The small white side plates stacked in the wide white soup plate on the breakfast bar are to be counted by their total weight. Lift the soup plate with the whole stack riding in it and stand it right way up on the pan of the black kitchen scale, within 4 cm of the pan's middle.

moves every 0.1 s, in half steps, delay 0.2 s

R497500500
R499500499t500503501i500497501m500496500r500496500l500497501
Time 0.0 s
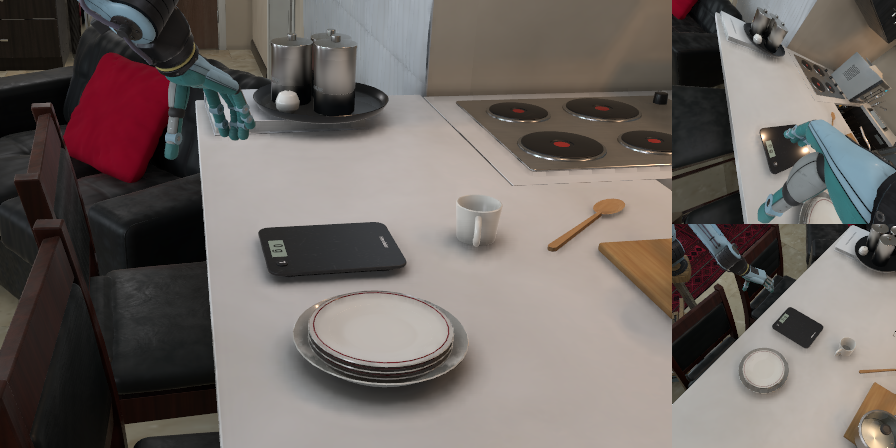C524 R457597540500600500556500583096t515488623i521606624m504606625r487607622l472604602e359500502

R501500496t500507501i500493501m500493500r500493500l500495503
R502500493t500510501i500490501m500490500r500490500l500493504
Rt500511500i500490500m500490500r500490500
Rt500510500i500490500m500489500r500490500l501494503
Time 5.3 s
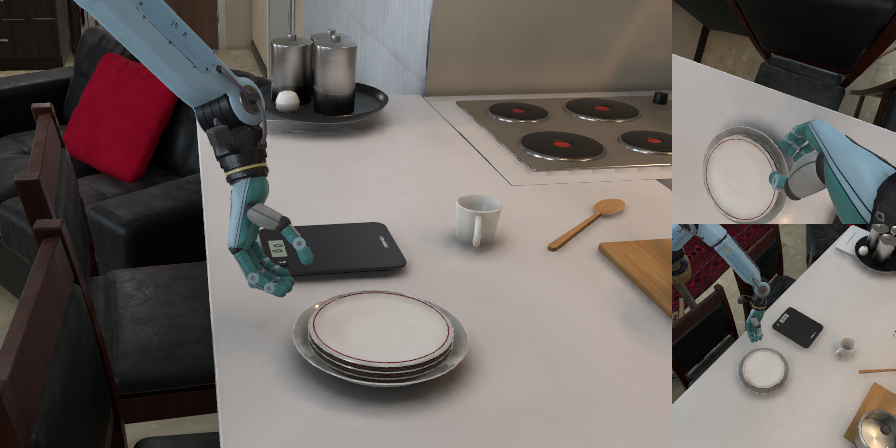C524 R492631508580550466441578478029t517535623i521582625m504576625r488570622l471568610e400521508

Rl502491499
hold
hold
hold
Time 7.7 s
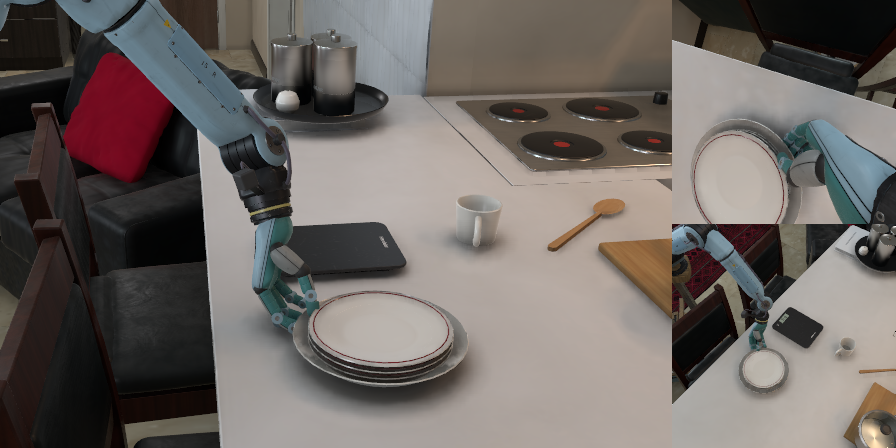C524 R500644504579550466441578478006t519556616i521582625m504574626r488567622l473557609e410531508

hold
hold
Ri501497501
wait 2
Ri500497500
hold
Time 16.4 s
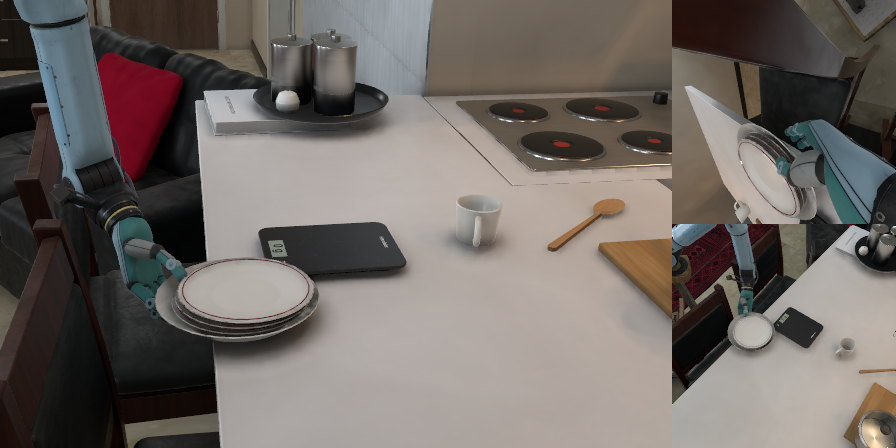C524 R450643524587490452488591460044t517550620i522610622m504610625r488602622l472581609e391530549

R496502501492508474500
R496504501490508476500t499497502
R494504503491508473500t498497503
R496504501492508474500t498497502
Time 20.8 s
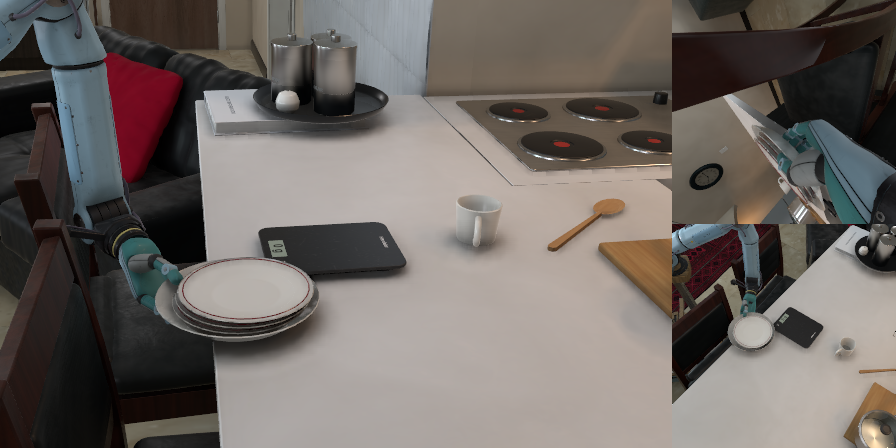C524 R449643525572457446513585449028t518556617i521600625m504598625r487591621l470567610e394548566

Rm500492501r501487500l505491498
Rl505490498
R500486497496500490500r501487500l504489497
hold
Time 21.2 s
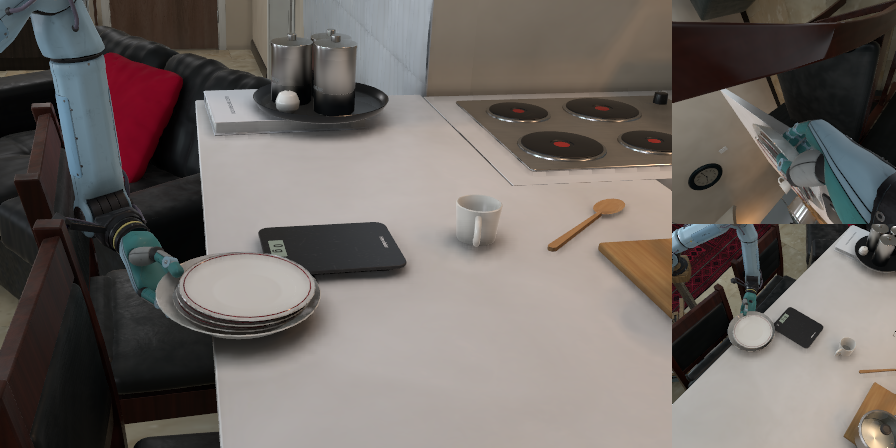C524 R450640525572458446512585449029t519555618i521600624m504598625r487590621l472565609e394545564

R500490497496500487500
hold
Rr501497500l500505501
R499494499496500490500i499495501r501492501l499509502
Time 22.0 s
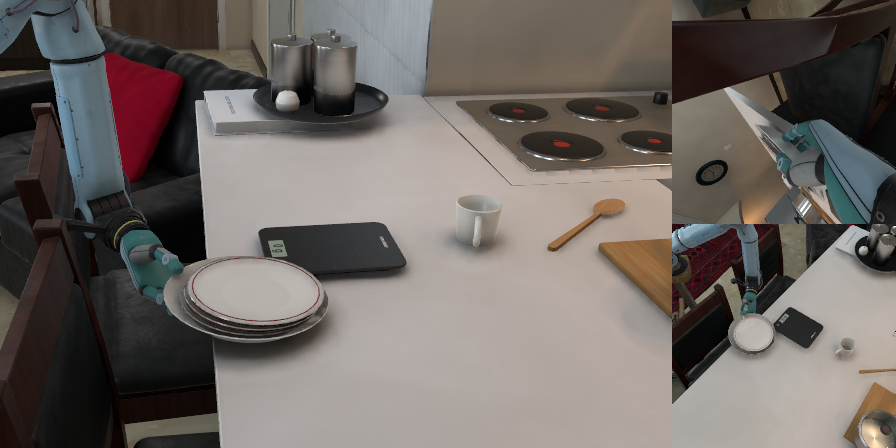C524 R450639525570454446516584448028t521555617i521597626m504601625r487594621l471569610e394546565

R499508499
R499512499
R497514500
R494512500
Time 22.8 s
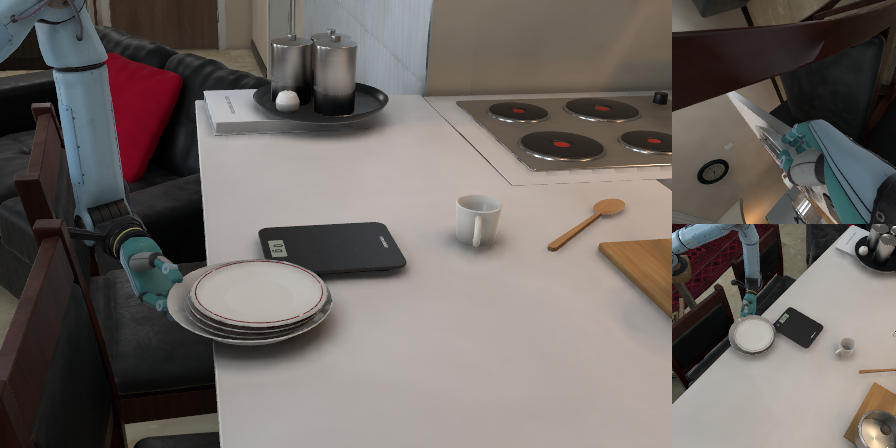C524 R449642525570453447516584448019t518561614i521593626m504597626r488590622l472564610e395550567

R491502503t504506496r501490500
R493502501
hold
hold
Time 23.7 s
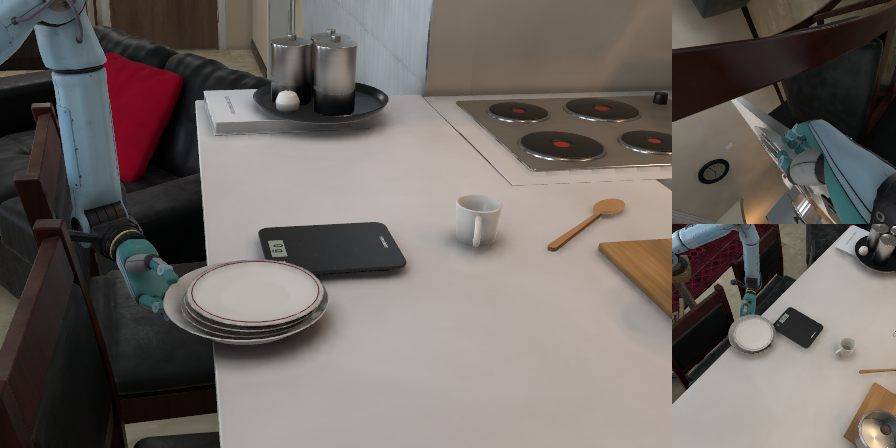C524 R448643525570452447517583447033t517548621i521597626m505597626r489591622l472568610e394550567

Rt502508498r499497500
Rt503511496m499497500
hold
hold
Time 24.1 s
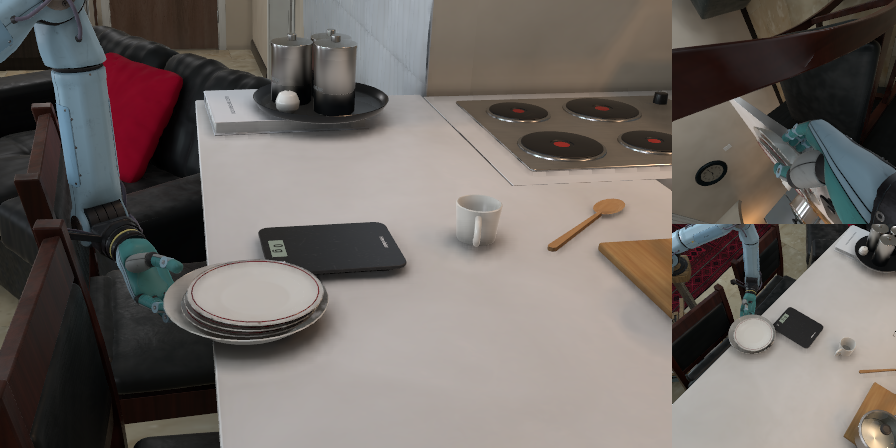C524 R448643525571454446515584448038t516544623i521597626m505598626r488593622l472569610e394550567

hold
R500498497501500501500
R501496496503500506500
R506494494506500509500
R506494494507500513500m500500499
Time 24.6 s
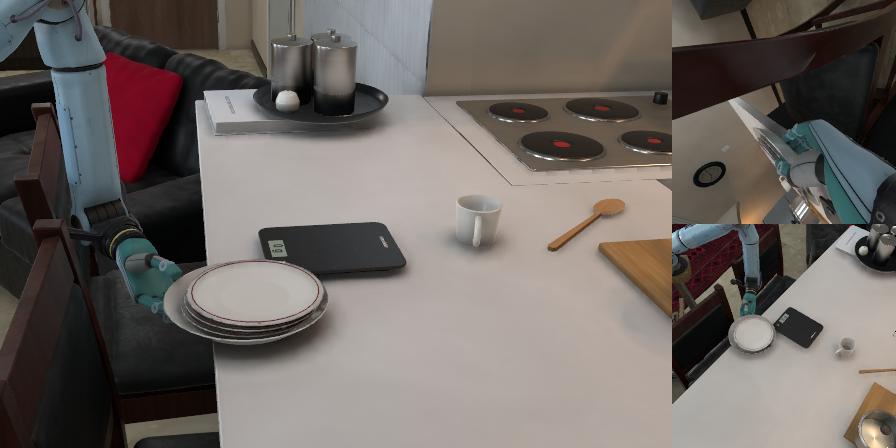C524 R448643525572456446514585449033t517549621i521597626m504597626r488592622l472569610e394549566

R507496493508502517500
R507496493511502520500
R510498493512502524500
R510498493512500524500
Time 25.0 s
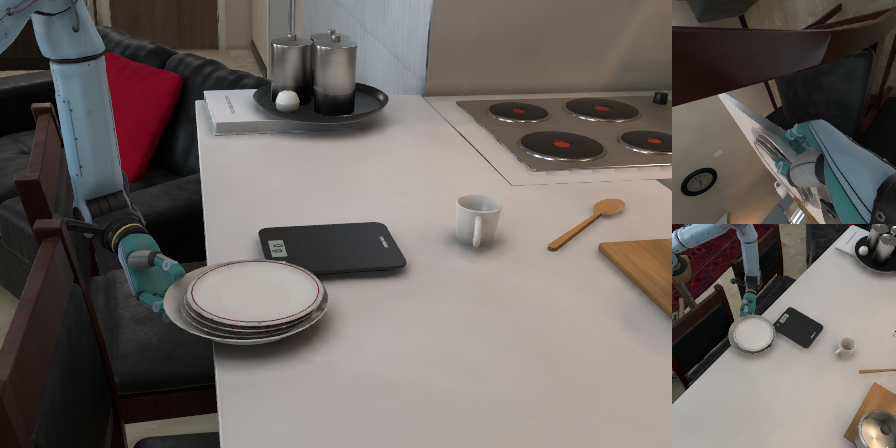C524 R449643524574462444508587451033t517549621i521597626m504597625r488592622l472569610e394546563

R510500493512500521500
R509500494510500519500
R506500494508502514500
R503500497505500511500
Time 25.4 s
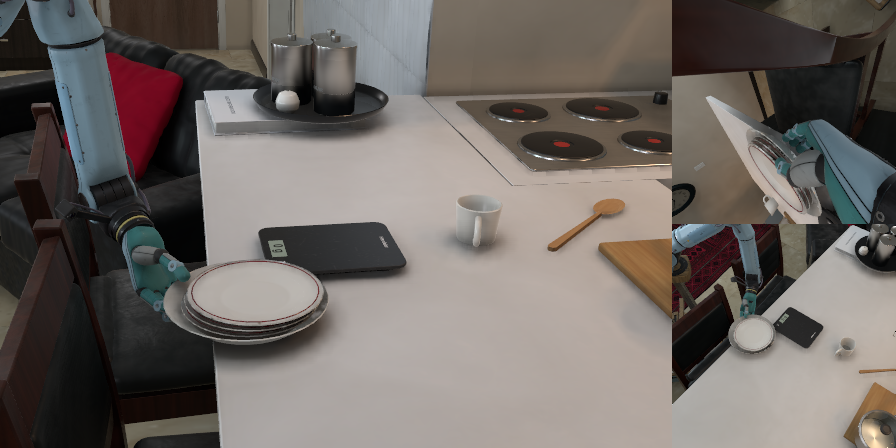C524 R451643523578476442496590457033t517549621i521597626m504597625r488592622l472569610e395539557

hold
hold
hold
hold
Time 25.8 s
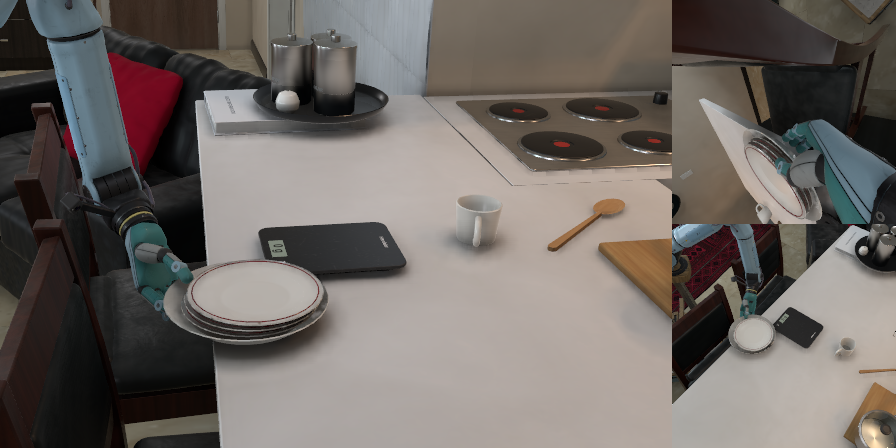C524 R452644523579482441491591460033t517549621i521597626m504597625r488592622l472569610e395536553

Rt502511494i500491501m500487500r500486500l500493500
Rr499486500
Rt502508495i500492500m500488500r500487499
Rt502507495i500495499m500490500r500491499
Rt503510494i500496499m500489500r501488499
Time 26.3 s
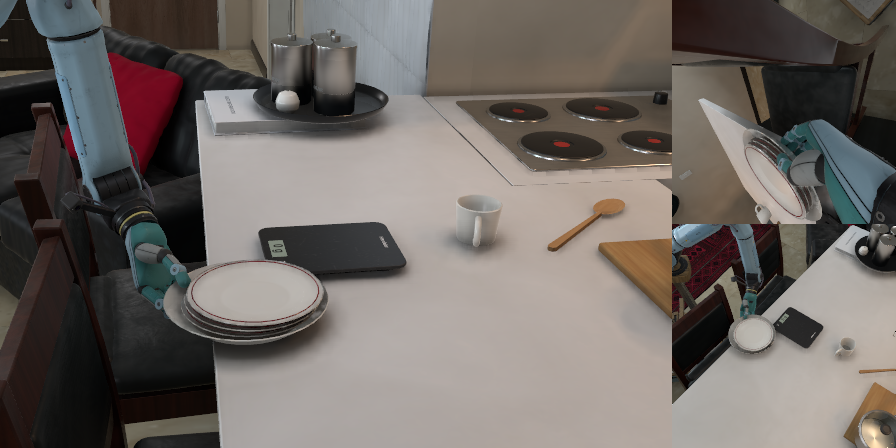C524 R452643523579482441491591460018t518555618i521589626m504587625r487580622l472563610e395536553

Rt503512493i500496500r500489499
Rt503514491i500498500r501488498
Rt503517490r501487497
Rt503519488
Rt503520487i500498499
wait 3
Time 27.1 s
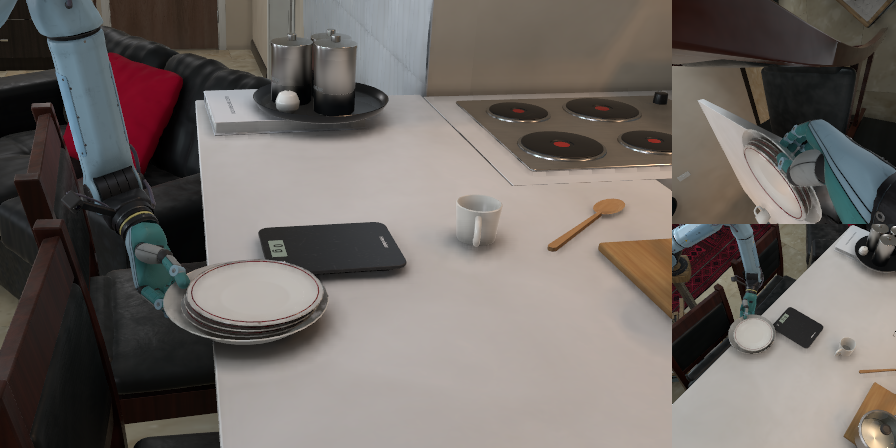C524 R452644523579484441489591460013t519556618i521583625m504585626r487577622l472562610e395536553

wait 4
R494498500
R490498501
R484498504
R480498505
R479498507
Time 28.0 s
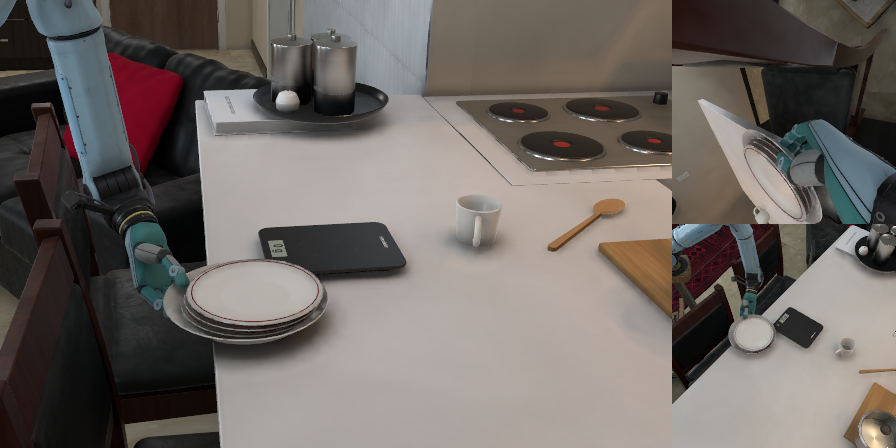C524 R452644523579484441489591460013t519556618i521583625m504585626r487577622l472562610e394536553

R480498505
hold
R490498501
hold
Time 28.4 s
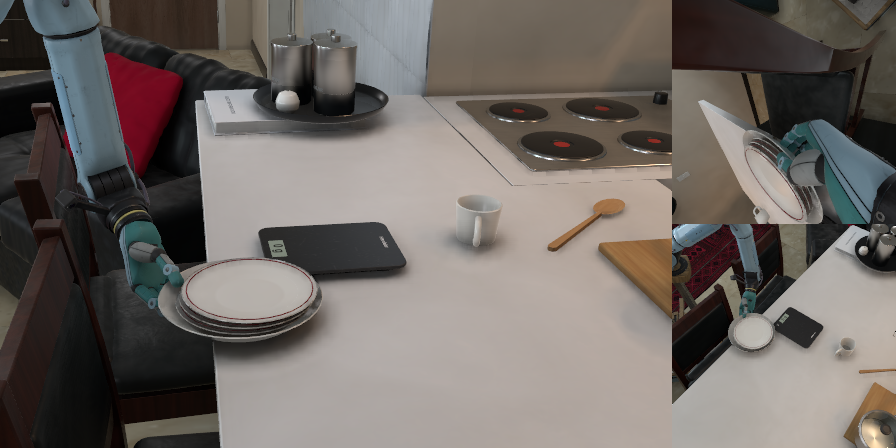C524 R450644524579484441489591460013t519556618i521583625m504585626r487577622l472562610e394535554

hold
hold
hold
Rt497485507i500508500m500514500r500514501l501511500
Rt495476509i500509500l500513501
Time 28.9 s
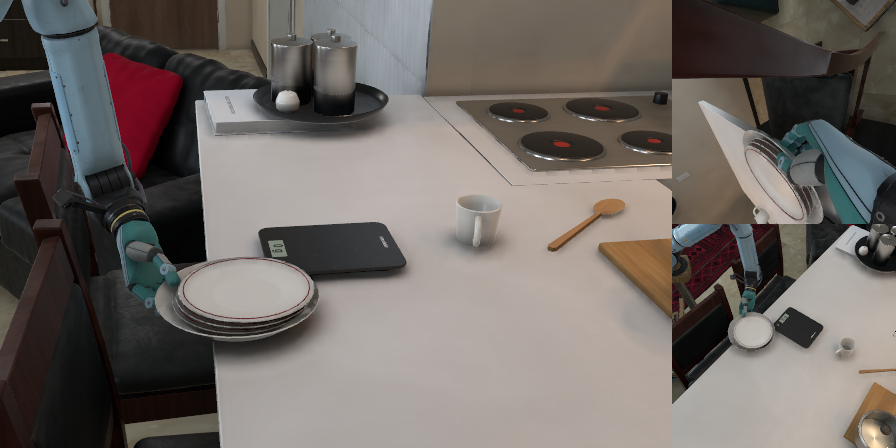C524 R449644524579484441489591460012t519556618i521583625m504585626r487577622l472562610e393535554

Rt493469509i499509500m501514500r502514500l501513500
Rt498493501m500515498r501514499l501511499
Rt502510497i500502501r500513498l501509499
Rt503516495m500508499r499509499
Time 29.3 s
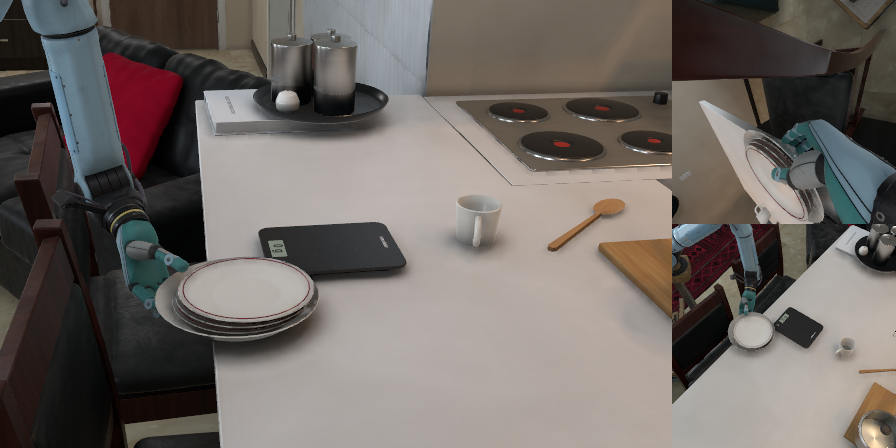C524 R449643524579483441490591460050t513531627i521592625m504600626r488591623l473576610e393535554

Rt502511496i500501501m500502500l500503500
Ri500503500r500501500l499503500
Rt501503499i500504500l499503500
Ri500504500
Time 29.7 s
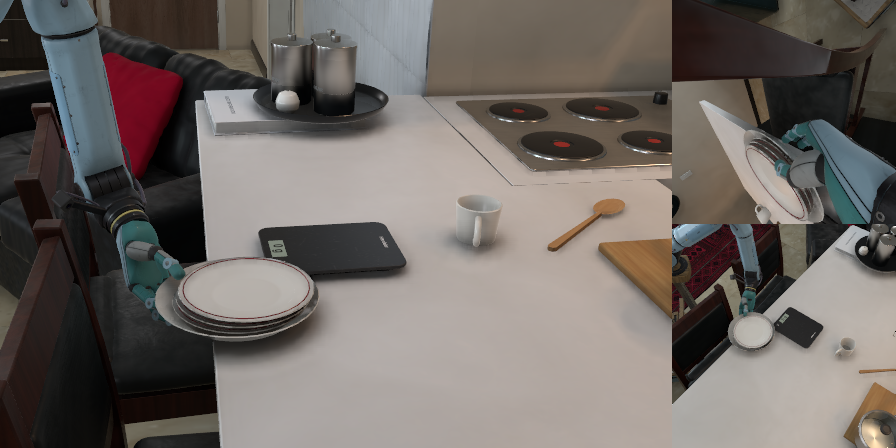C524 R449643524579482441491591460040t516547621i521595626m504610625r487603621l473585609e393535554

Ri500504500
Ri500505499
Ri500506498
Ri501506498
hold
R497500500499502499500i500501500
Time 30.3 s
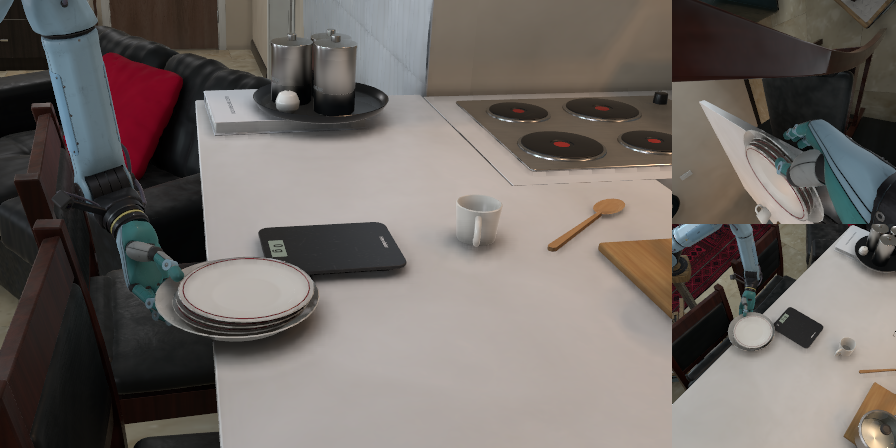C524 R449643524579482441491591460043t517549621i521604624m504610625r487603621l472587609e393535554

R497500500497502497500i500501500
R499502501494504494500i500502500
R500502500489504491500e518532516
R500502500487506487500
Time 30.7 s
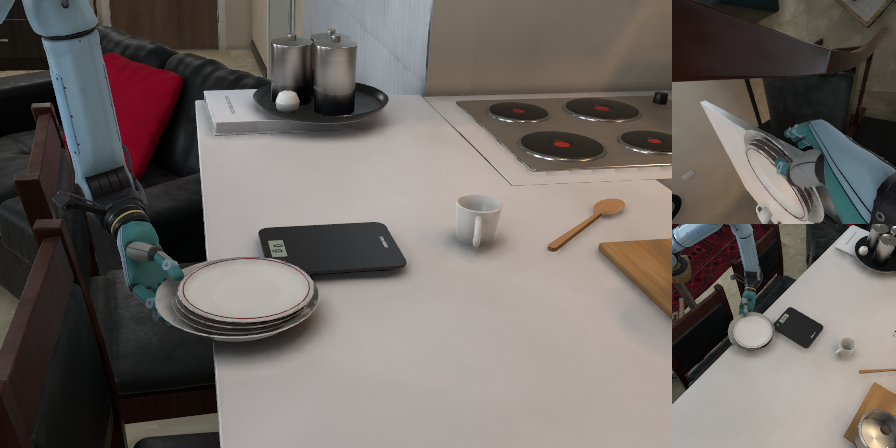C524 R449643524578481441491591459045t517549621i521608623m504610625r487603621l472587609e393536555

R500502500485506484500
R500502500483508483500
R500504500482508481500
R500504500482508481500
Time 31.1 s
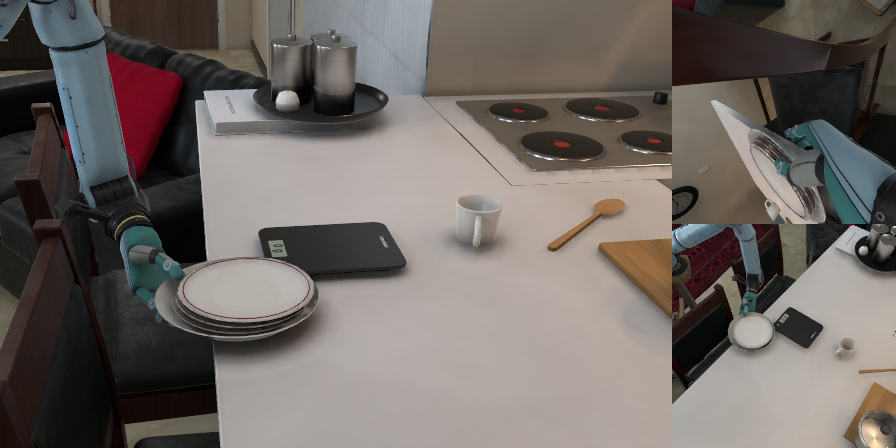C524 R449643524575471440496588453045t517549621i521607624m504610625r487603621l472587609e395542559

R500504500483506480500
R500504500485506481500
R499504499488506484500
R499502499489504489500
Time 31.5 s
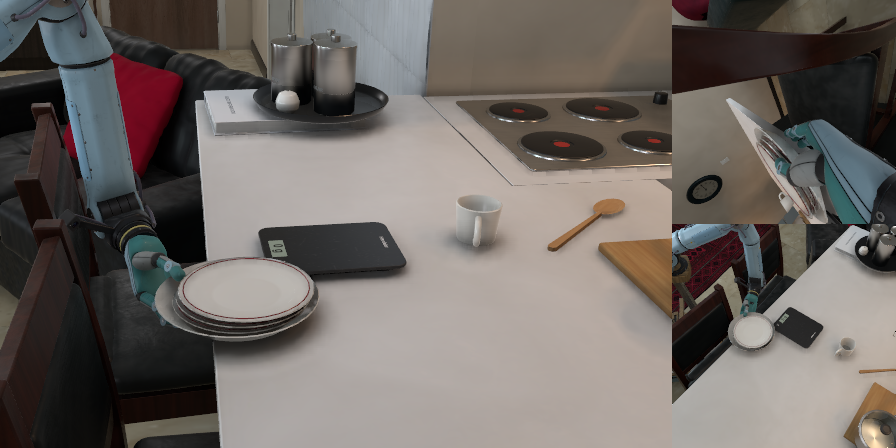C524 R449643524569459440502584445045t517549621i521607624m504610625r487603621l472587609e396548563

hold
R499500499496502496500
hold
hold
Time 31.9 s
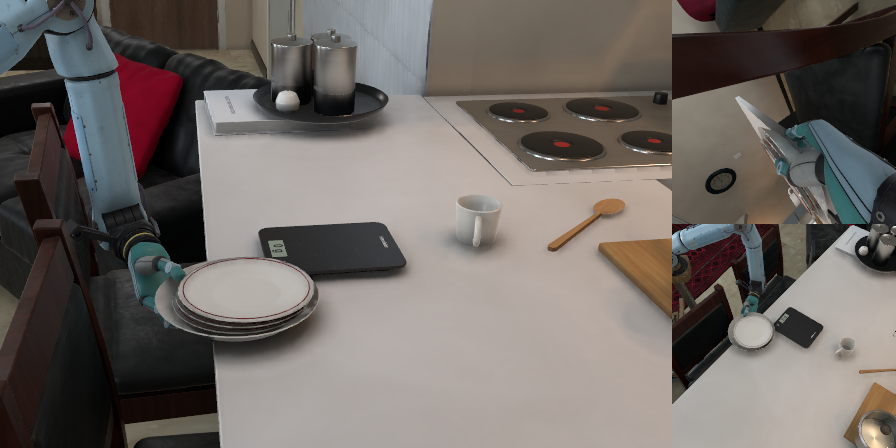C524 R450644524565452441506580441045t517549621i521607624m504610625r487603621l472587609e397554567

R497500500499500499500t500501499
Rt499500499
Rt499498499
R497500500t499503498i500497501m500493500r500493500l499497500
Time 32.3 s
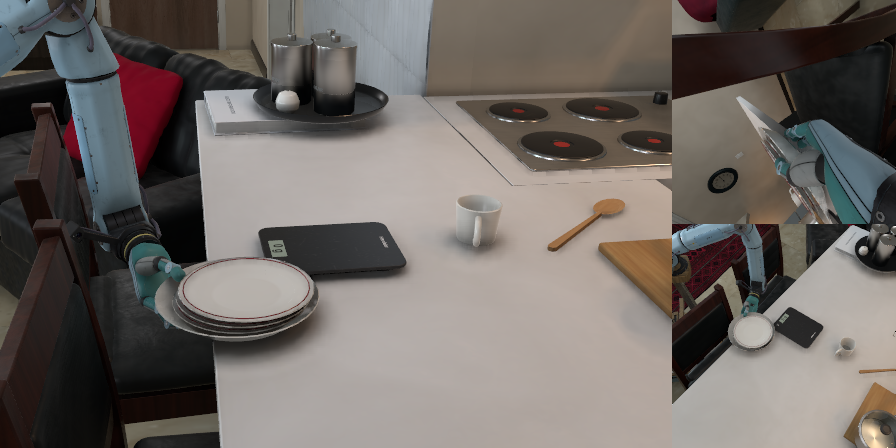C524 R450644524565451441506580440044t517549621i521607624m504610625r487603621l472587609e397554567

Rt503515492i500501500m500485502r500486502l498491501
Rt504516491m500485501r500486501l499491501
Rt505520489m500486501r500486500l500491501
Rt506522486m500486500r500486500l501494500
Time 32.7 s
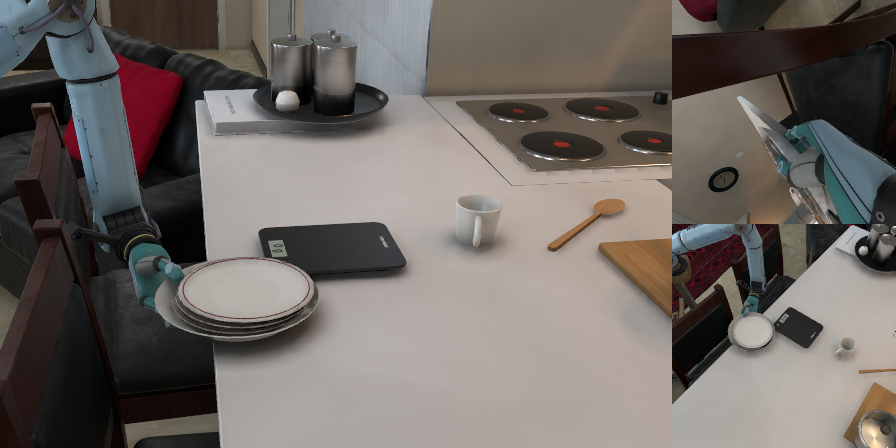C524 R450644524565451442506580440034t518554617i521606624m504601626r487594622l471579610e397554568

Rt504521487m500486500r500486500l501495499
Rt500518488m501485500r500486500
Rt497515490l502494499
Rt495514490l503492499
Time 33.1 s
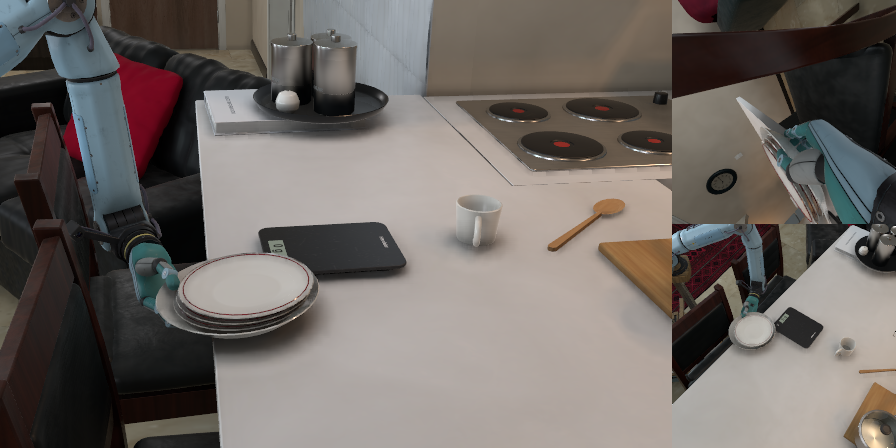C524 R450644524565452441505580440027t523561614i521606624m503600626r486592622l471574610e397554567

Rt498513491m502485500l503490499
hold
Rl499496500
Rm501488500r501489500l498495500
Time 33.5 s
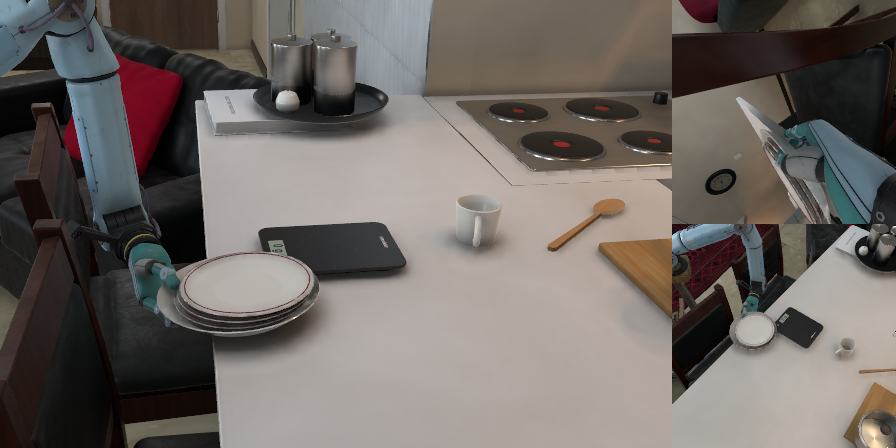C524 R450644524565453441504580440027t522559615i521606624m503597626r486590622l473571609e397554567

Rl499494500
Rm502488500l501492499
Ri499500500l504491498
Ri500501499l506491498
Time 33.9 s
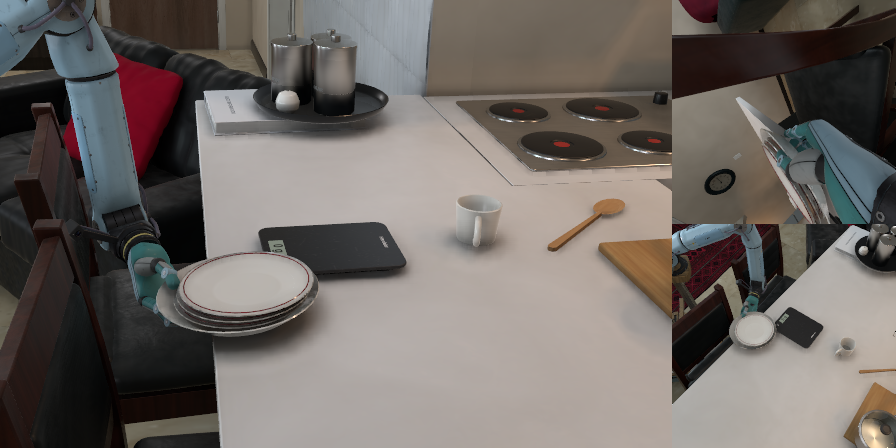C524 R449644524566453441504580441028t522559616i521606624m503598626r485590622l470571609e397553567

Rl506490498
Rl506491498
Ri501505498
Rl505491499
Rt497515490r501489500l503491500
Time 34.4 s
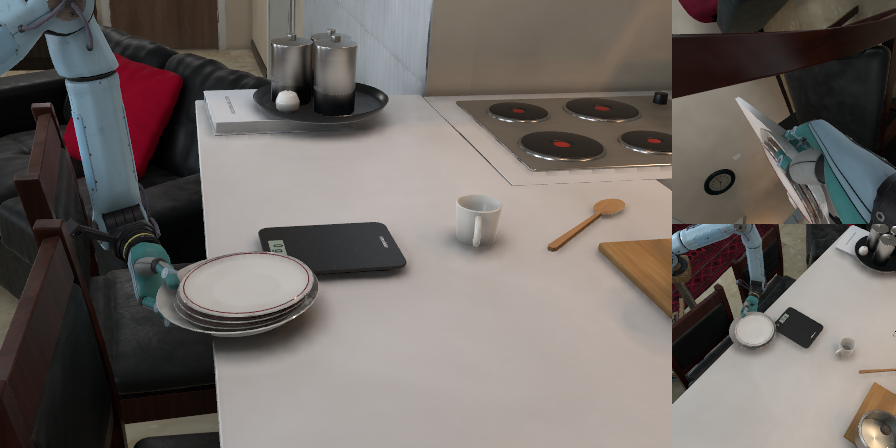C524 R449644524566453441504580441027t522559616i521604625m503598626r486590622l472571609e397553567

hold
hold
hold
R499496499
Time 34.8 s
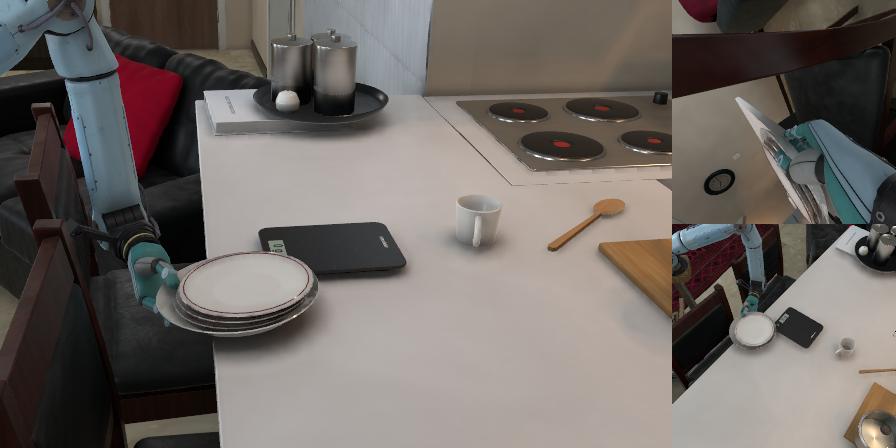C524 R449644524566453441504580441028t522559616i522606624m503598626r485590622l471571610e397553567

R499492499
R499488499
R500484497497500491500
R500480497
R500476497i500503499l502497499
R499478499
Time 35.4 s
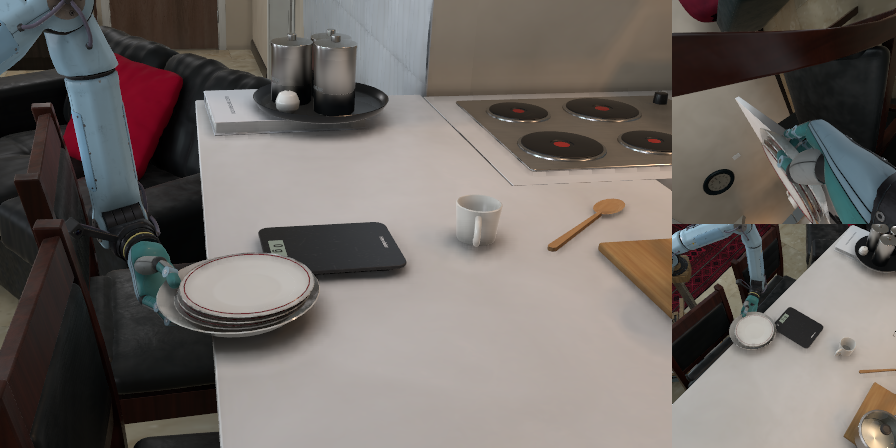C524 R450643524566453441504580441028t521559616i522606624m503599626r485591622l471572610e397552567

R499482499499500490500i500501499l502495499
R500482497497500489500t501515490i500499500r501485500l503489499
R500486497497500486500i500496501l503488499
Ri499493502
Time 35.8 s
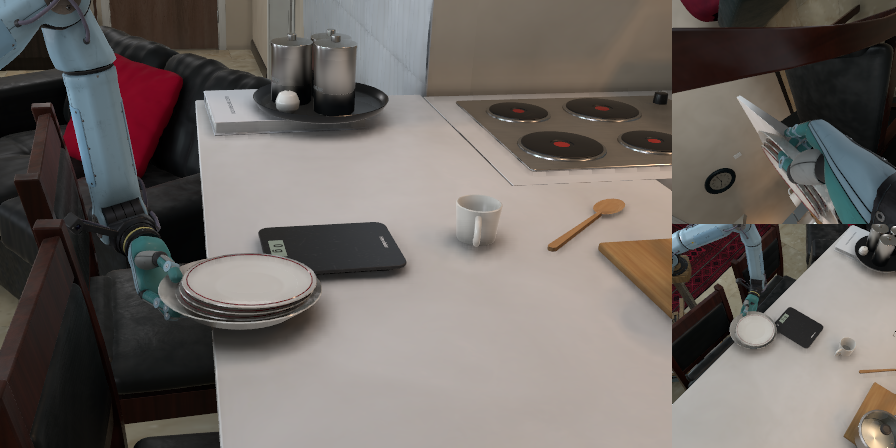C524 R450641524566453441505580441029t519559616i522607623m503599626r485593622l470576609e396551566

hold
R499494499497500489500
hold
hold
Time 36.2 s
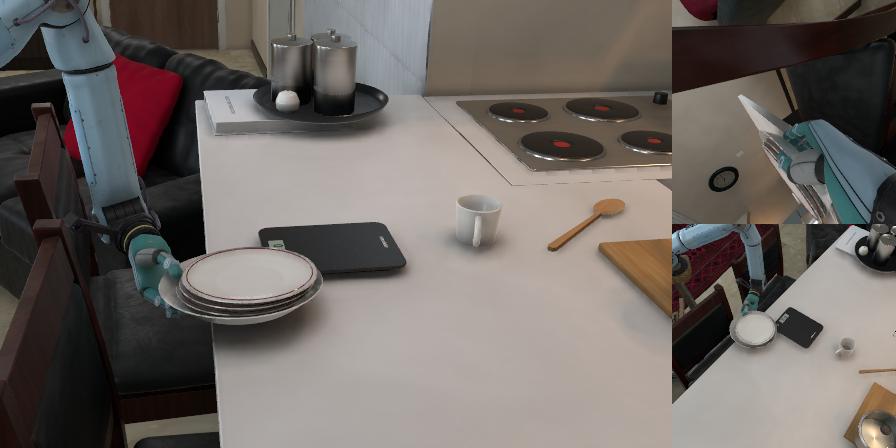C524 R450640524565451442507580440026t519559616i521601625m503599626r485592622l470574609e396551566

hold
hold
R497488497
R497480497e493494510
R497468497e483482517
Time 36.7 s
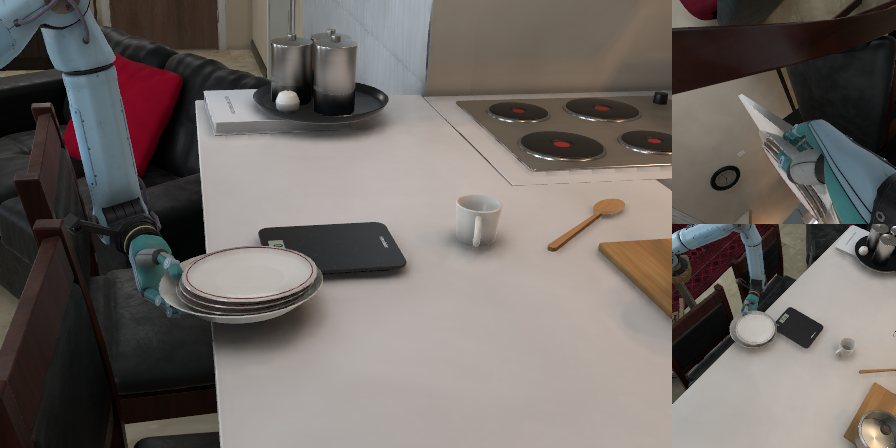C524 R450640524564450442507580440025t519559616i521600625m503599626r485592622l470574609e396551567

R497454497e474472522
R497444497e470462524
R497438497e471458519
R499440499e477462517
